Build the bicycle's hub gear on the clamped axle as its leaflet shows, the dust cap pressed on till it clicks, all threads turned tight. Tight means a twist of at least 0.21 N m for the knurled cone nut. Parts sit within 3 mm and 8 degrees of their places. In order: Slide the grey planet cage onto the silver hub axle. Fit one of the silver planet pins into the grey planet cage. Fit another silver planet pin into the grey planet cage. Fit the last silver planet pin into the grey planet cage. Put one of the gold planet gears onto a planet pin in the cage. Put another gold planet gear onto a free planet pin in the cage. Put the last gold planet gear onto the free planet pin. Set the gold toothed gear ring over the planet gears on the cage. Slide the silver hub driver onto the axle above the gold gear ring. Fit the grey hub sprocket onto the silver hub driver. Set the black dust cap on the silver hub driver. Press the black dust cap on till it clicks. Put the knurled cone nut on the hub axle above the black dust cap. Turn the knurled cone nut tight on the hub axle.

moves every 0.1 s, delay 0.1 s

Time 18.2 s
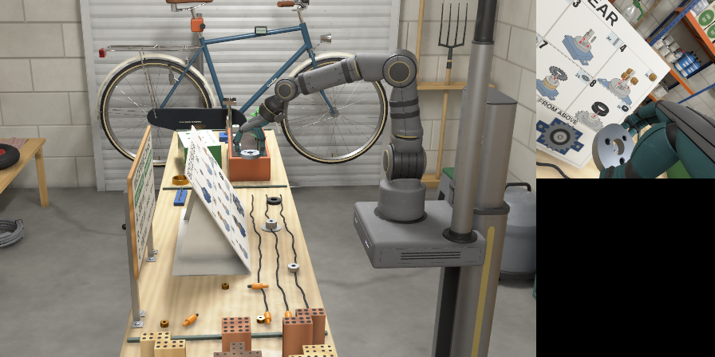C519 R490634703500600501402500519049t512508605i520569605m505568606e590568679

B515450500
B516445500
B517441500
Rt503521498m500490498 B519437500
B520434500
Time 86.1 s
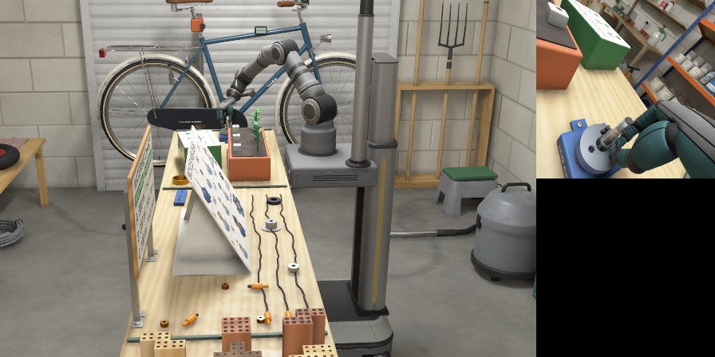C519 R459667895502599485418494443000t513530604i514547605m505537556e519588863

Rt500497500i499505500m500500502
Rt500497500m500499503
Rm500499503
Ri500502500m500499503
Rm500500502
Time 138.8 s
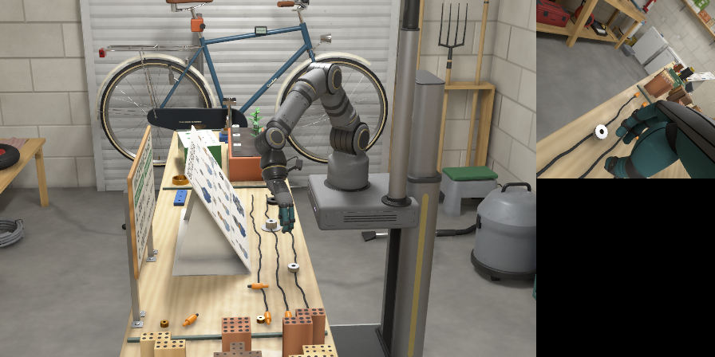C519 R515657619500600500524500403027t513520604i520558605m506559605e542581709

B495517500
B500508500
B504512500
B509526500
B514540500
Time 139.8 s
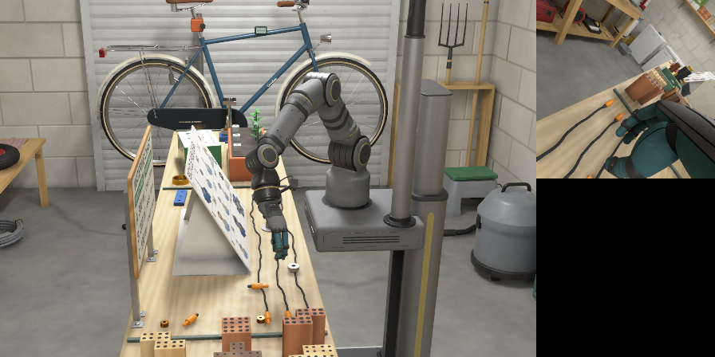C519 R508657582500600500524500403027t513520604i520558605m506559605e538581673

B513539500
B509526500
B504512500
hold
hold
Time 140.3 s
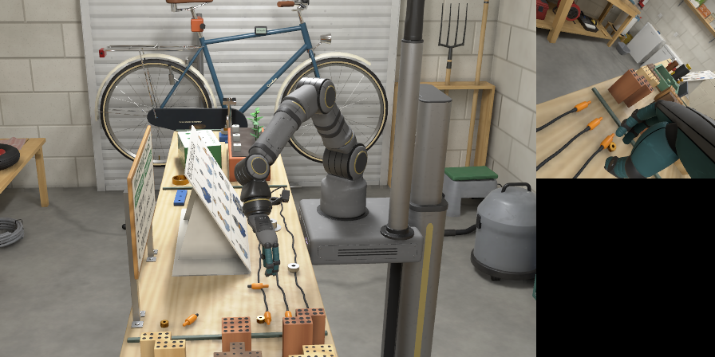C519 R504657567500600500524500403027t513520604i520558605m506559605e533581655

hold
hold
hold
hold
R495507490500498500500
R489516479500497500500
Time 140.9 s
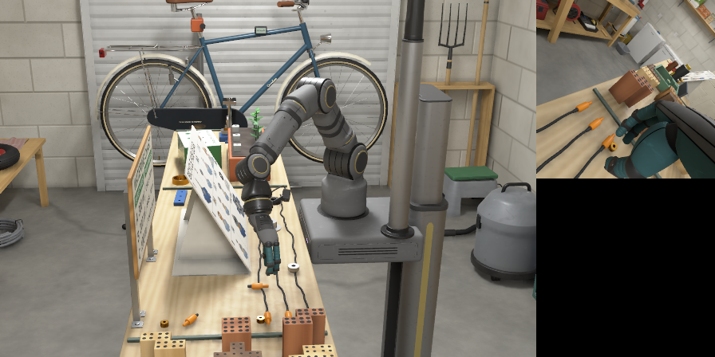C519 R504657568500600500524500403027t513520604i520558605m506559605e533581655

R484525468500495500500
R482527464500495500500
R484525467499495500500
R487520474499496500500
R492512484
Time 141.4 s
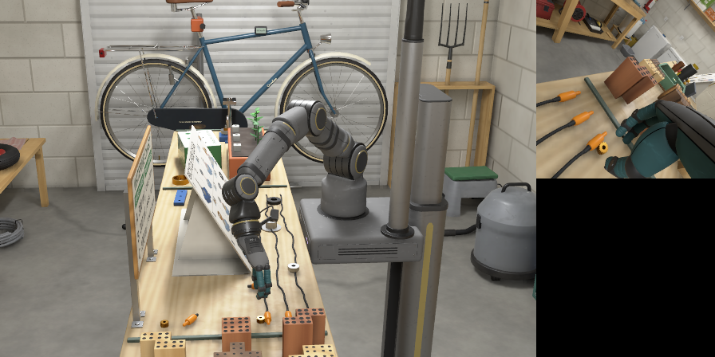C519 R498666555500600501530501405027t513520604i520558605m506559605e526595643

hold
R498501499
hold
hold
hold
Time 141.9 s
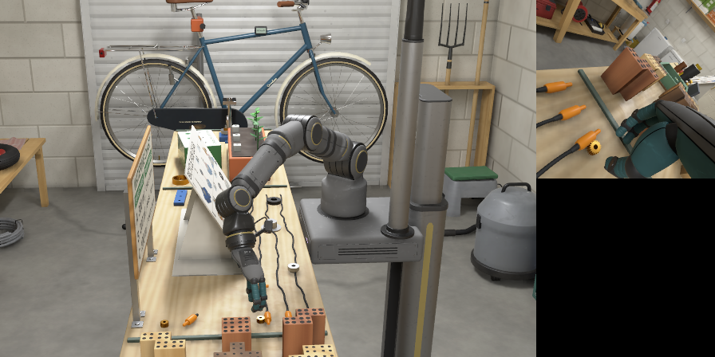C519 R496669551500600500532500405027t513520604i520558605m506559605e524601640

hold
hold
R500499502
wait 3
R505507502
R509514503
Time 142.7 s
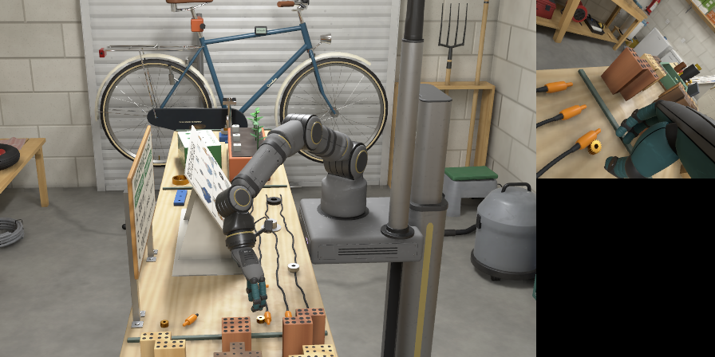C519 R496669551500600500532500405027t513520604i520558605m506559605e524601640

R510518503
R507517502
R503516501
R501514501
R500509501
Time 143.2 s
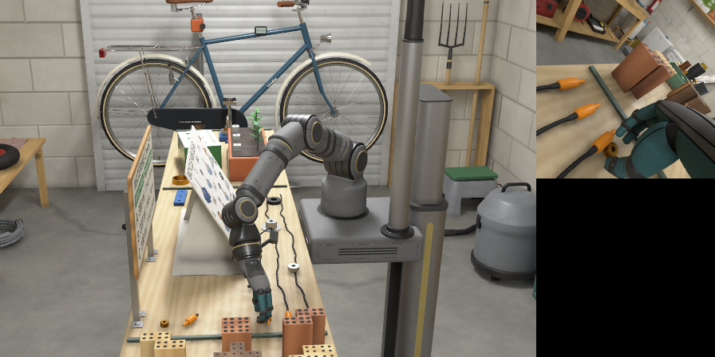C519 R499676552500600500532500405026t513520604i520558605m506559605e524601640

hold
Ri500502501
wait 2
R499501502i500503501
R499496502
R499493502501502500500i500503502
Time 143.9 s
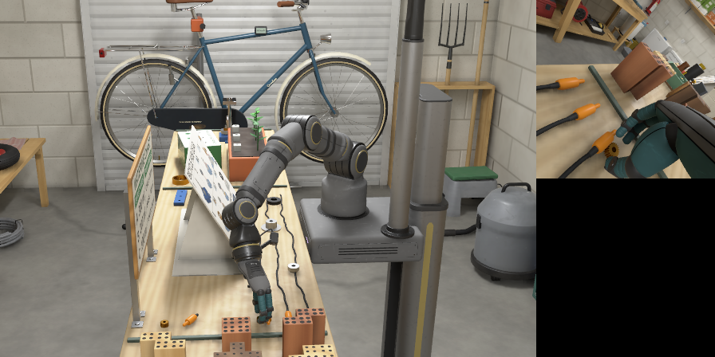C519 R500676552500600499532499405026t513520604i520557605m506559605e524602640

R500492501501504500500
R500493501500508500500i500499500
R499495501500511500500
R498497501500515500500
R499497501500518500500
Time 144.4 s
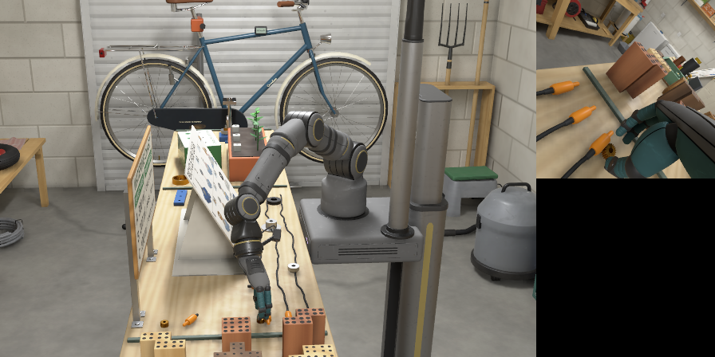C519 R499674552500600500524500403027t513520604i520559606m506559605e525599641

R499497500500519500500
R499497500500519500500
R499497501500518500500
R499497501500516501500
R499498501500513501500
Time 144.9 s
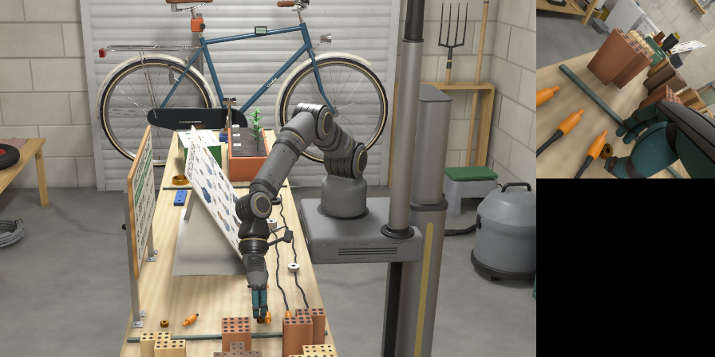C519 R499673552500600500498500400027t513520604i520559606m506559605e531594641

R499498501500509500500
R499499501500506500500
hold
hold
hold
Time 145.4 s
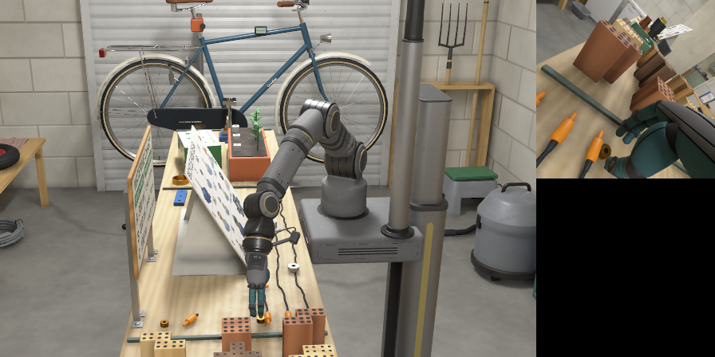C519 R499673552500600500484500401027t513520604i520559606m506559605e535592640

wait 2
R499505501
R499510501
R499512501
R500510501
R500508501
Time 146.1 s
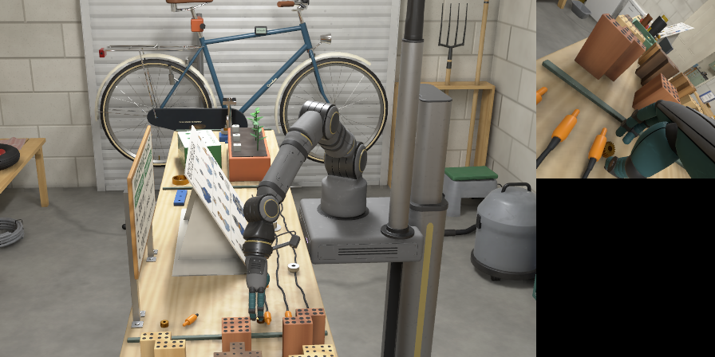C519 R499676552500600500484500401027t513520604i520559606m506559605e534594640

R500507501
hold
hold
hold
hold
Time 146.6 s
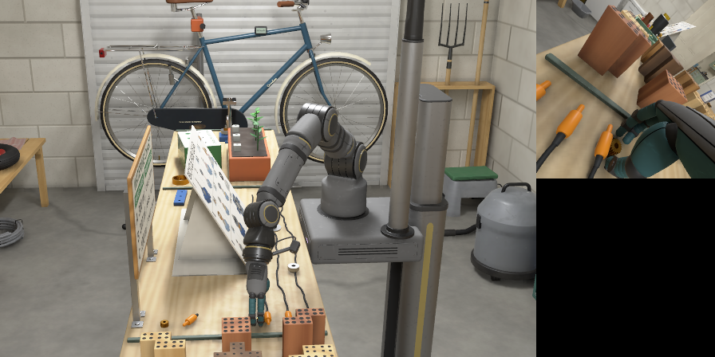C519 R499678552500600500484500401027t513520604i520559606m506559605e533595639

Rt500505500i500494500m500495500
hold
Ri500493500m500494500
Rt500504500i500493500m500494500
Rt500504500i500493500m500494500
Rt500504500i500493499m500494499
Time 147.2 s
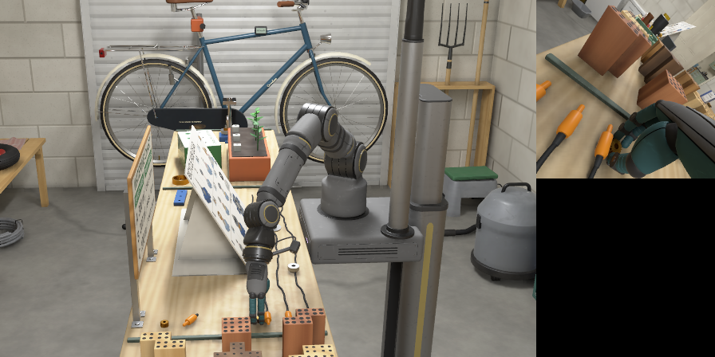C519 R499678552500600500484500401014t513525604i520550606m506551606e533595639

Rt500499500i500498499m500494500
Ri499499499m500495500
Rm500495500
Rt501506499i499496499m500500499
Rt501511498i499494499m499499499
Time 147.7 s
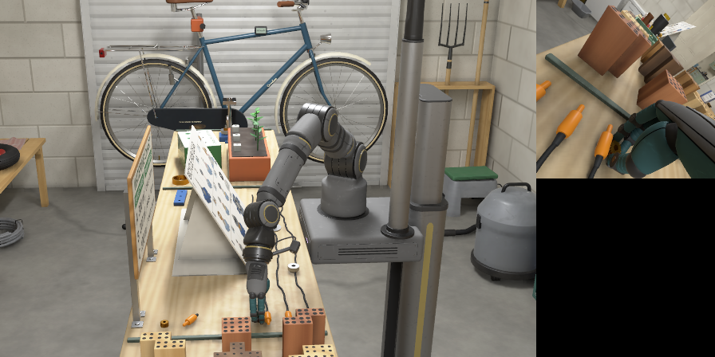C519 R499678552500600500484500401010t512524605i520549606m506544606e533595639

Rm499499498
Ri499494498
Ri498492497m500498499
hold
hold
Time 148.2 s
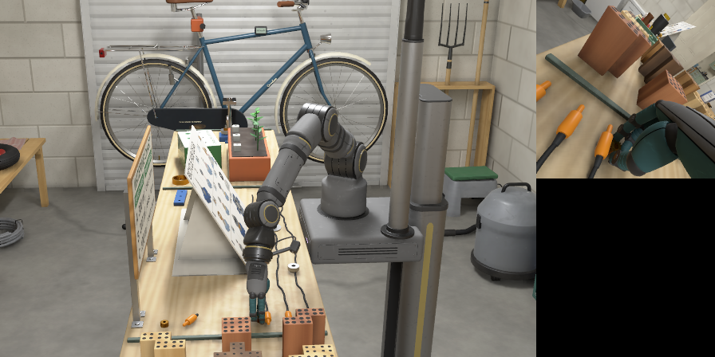C519 R499678552500600500484500401007t511527605i521548606m505544604e533595639

hold
R499498501
R499494501
R499489501
R501485504m500501500
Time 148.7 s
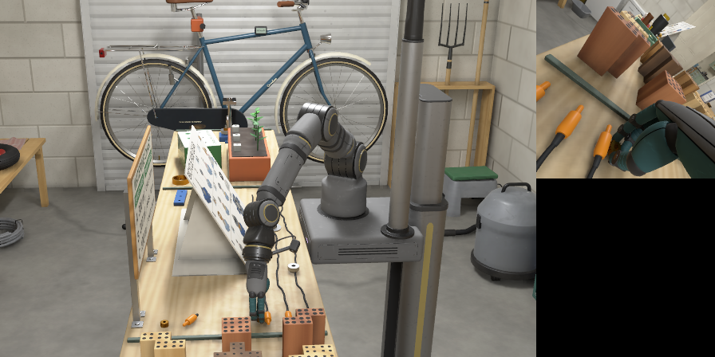C519 R499677552500600500484500401007t511527605i520548606m505543604e533594639

R503481508
R507478518
R512477530e514471524
R518475543
R523473553
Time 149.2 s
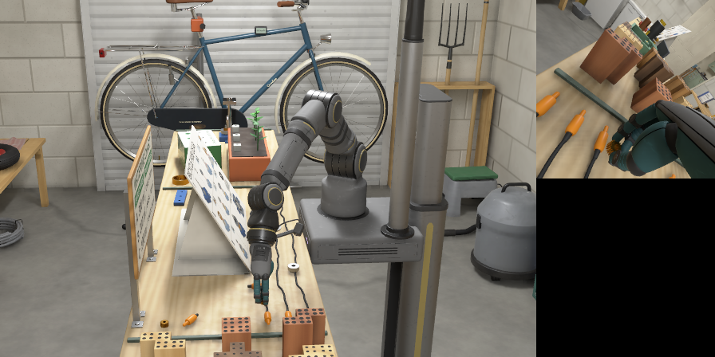C519 R502669559500600500484500401007t511527605i520548606m505544604e536587644

R524472557t502510497i498492497m500499500
R523474555t502511497i498491497m500498500
R519478547
R516483538t503511497
R511488526i498490496
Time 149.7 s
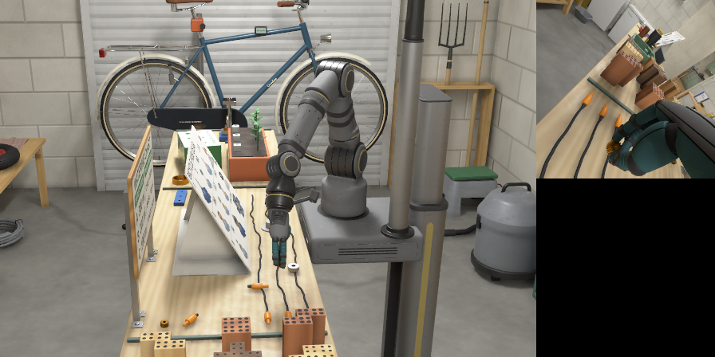C519 R511658580499600499483499401006t511528604i520549606m505544605e545573664

R505493515
R501497506t503509498i498491497m500500499
Rt503507498i498492497m500501500
hold
hold
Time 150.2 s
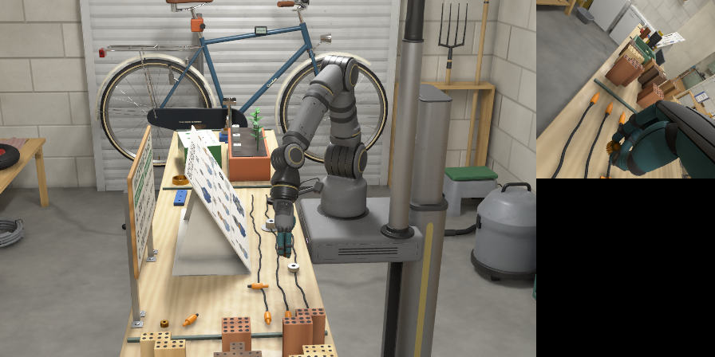C519 R513656585500600500484500401007t511527605i520548606m505544604e549570671

B498497500
B494487500
B488473500
B482460500
B477451500
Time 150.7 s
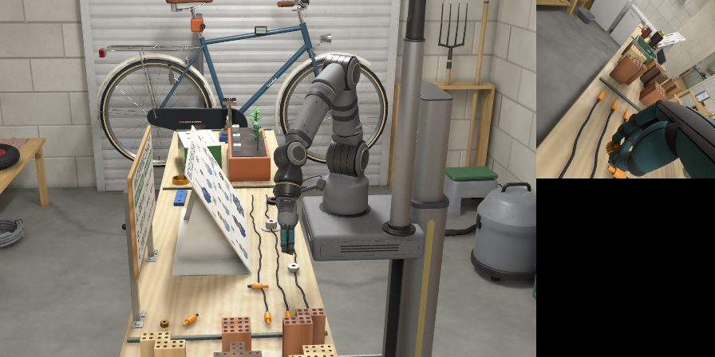C519 R516656593500600500484500401007t511527605i520548606m505544605e551570676

B475447500
B476447500
B478451500
B481459500
B486471500
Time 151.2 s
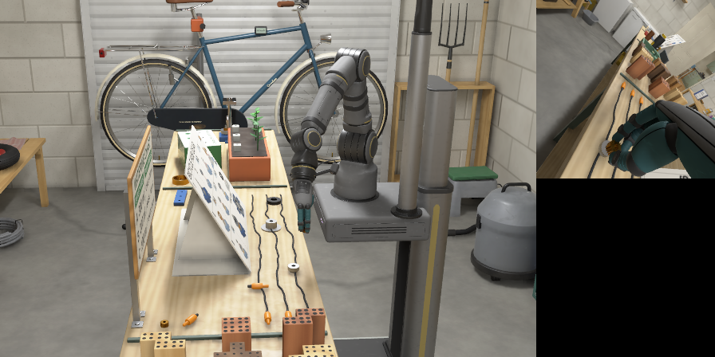C519 R527656621500600500484500401007t511527605i520548606m505544605e561570703

B493486501
B501492501
B507485500
B512470499
B516456500
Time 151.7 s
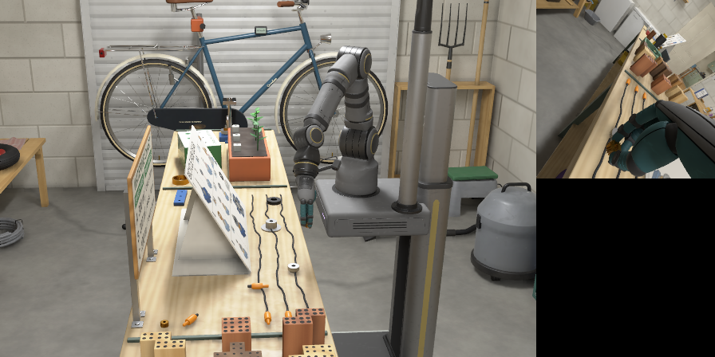C519 R527657629500600501484501401007t511527605i520548606m505544605e563570714

B519448500
B520444500
B520446500
B518451500
B515460500
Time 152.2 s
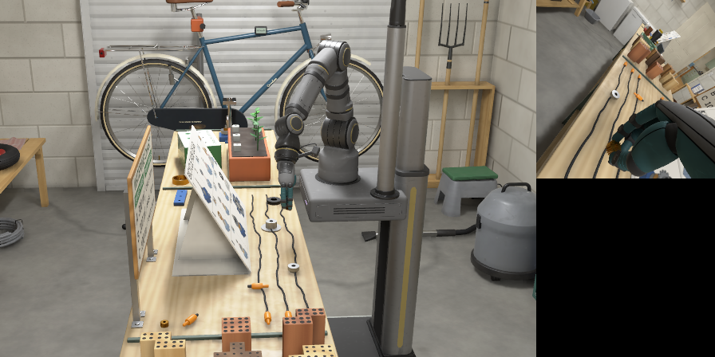C519 R515656657500600500484500401007t511527605i520548606m505544605e552570739

B510473500
B505488500
hold
hold
hold
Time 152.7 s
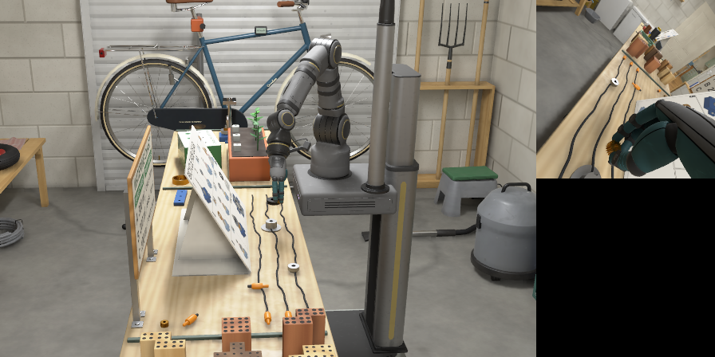C519 R511656666500600500484500401007t511527605i520548606m505544605e546570751

hold
R499485501
R499470501
R499451501
R498440503
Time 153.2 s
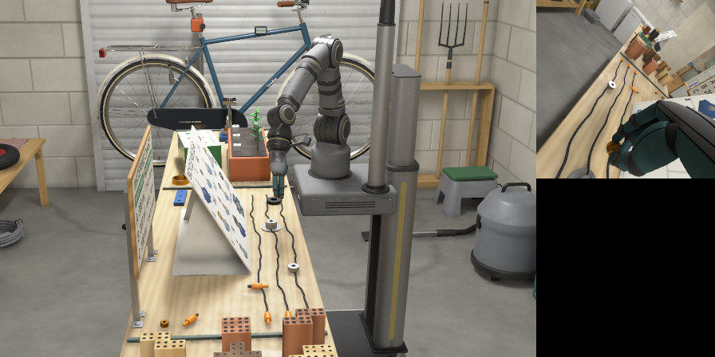C519 R511650666500600500484500401007t511527605i520548606m505544605e548570753

R491433510
R481434519
R467446532
R457463543t502510497i498491497
R449480550t503511497i498490497m500499500
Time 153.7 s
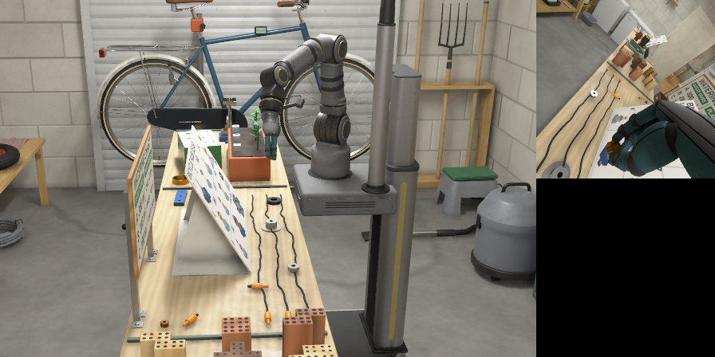C519 R504625673500600500484500401007t511527605i520548606m505544605e551568761

R446491554t503512497
R448497558t503508498i498491497
R452500562
R461500567t503508498
R470500571
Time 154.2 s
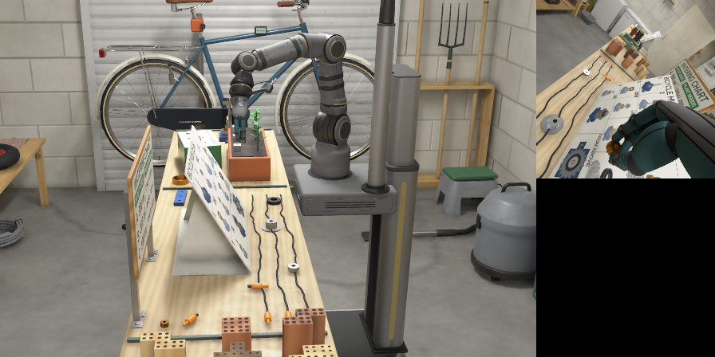C519 R483621697500600500484500401007t511527604i521548606m505544605e550568764

R481500574t502508498m500501500
R490500572t502509497m501500500
R496500551t503510497i498490496m500499500
R499499527t503511497
hold
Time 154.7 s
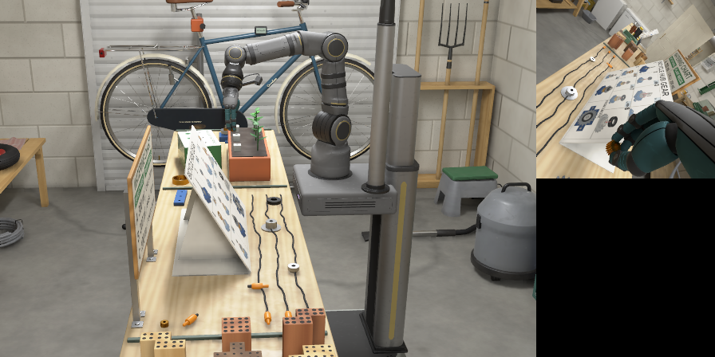C519 R476621725500600499484499401006t511527604i521548606m505544605e553568769

Rt503508498i497492497m500500499
hold
R499500500
Rm500500501
R499500514
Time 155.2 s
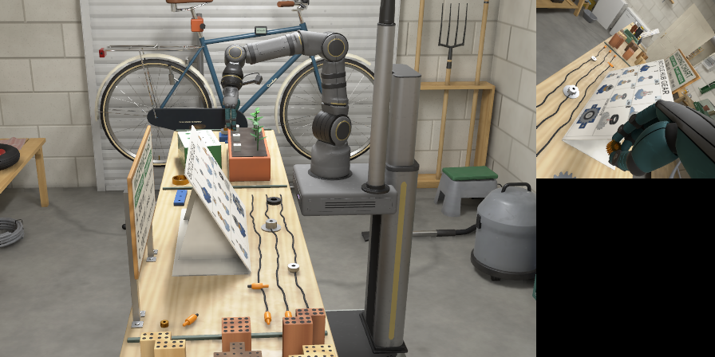C519 R476621726500600500484500401007t511527604i520548606m505544604e553568770

R500500539
R500500563
R501500575
R501500578
R501500578t503510497i498490496m500499499
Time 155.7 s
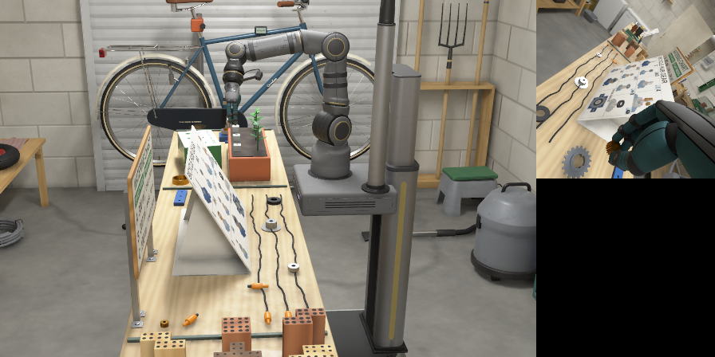C519 R476621746500600500484500401007t512527604i520548606m505544605e555568772

R501500578t503511497
R501500579
R501500576501505499500i498490496
R502500570500514499500
R502500563500524499500
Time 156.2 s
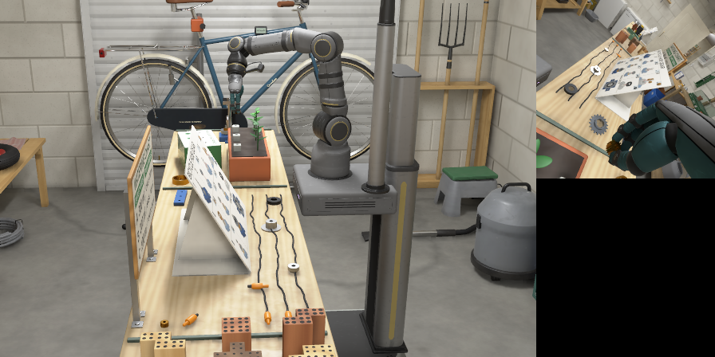C519 R477621779500600499481499402006t511527604i521548606m505544605e550568771

R503500557500531500500
R503500552500534500500t503508498i498492497m500501500
R504500548500535500500
R504500547500536499500
R503500547500536499500
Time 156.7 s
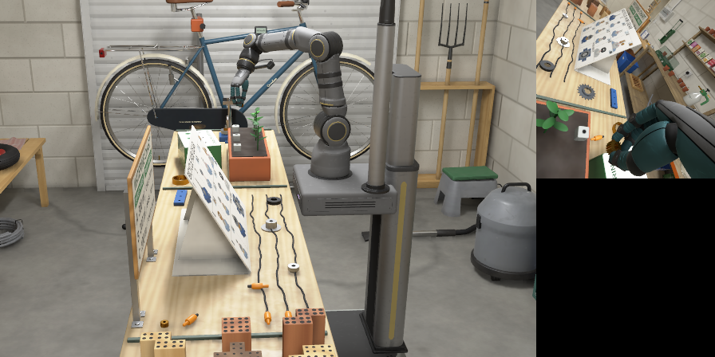C519 R479621802500600499439499421007t512527604i521548606m505545605e549568772

R503500547500536500500
R503500546500536500500
R504500546500536500500
R504500546500536499500t503510497i497490497m500499500
R503500546500535500500t503511497m500498500
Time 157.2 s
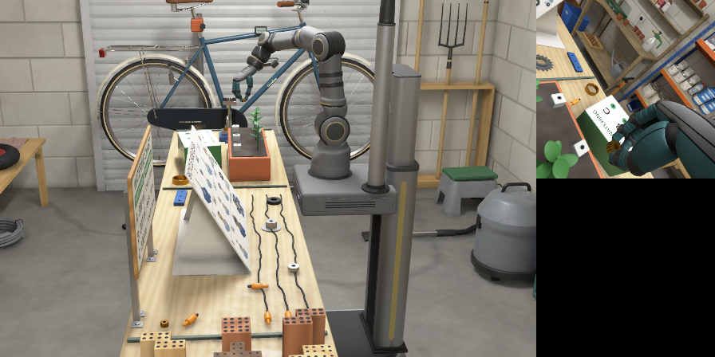C519 R481621822500600498407499464007t512527604i521548606m505545605e551568774

R502499546500535500500i497489496
R501499546500535500500e486501499
R500500546500536500500e480502498
R499500545500536500500i498490496e475504497
R497500544500536500500
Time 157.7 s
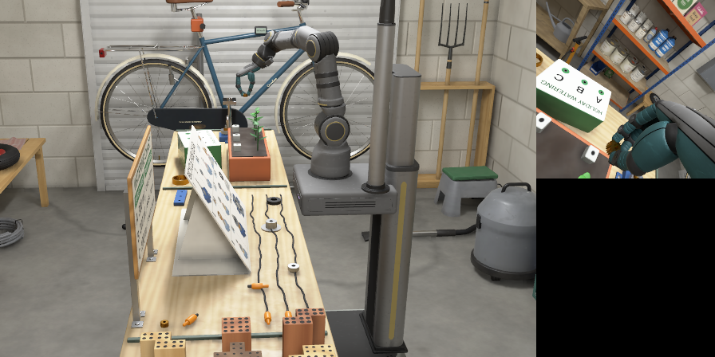C519 R482621842499600497401499517006t511527605i520548606m505543605e546569774

R496500544501535500500
R495500543501535500500
R495500543501536501500
R496500543500536501500
R495500544500536501500
